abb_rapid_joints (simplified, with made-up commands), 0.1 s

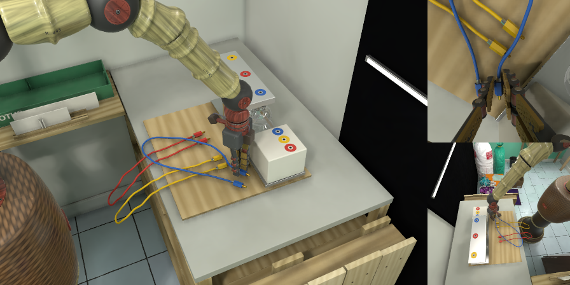R joints 3 50 31 65 1 34 59, 708 -36 882, 1 1 -100, 89 46 1, 16. Torso joints 411. Camera 241 -734 1773, 36 64 -68, 85 -53 -6
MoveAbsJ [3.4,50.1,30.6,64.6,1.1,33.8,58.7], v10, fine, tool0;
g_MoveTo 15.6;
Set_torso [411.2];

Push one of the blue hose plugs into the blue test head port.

MoveAbsJ [6.2,46.3,30.2,66.9,16.8,39.1,54.1], v300, fine, tool0;
g_MoveTo 0.0;
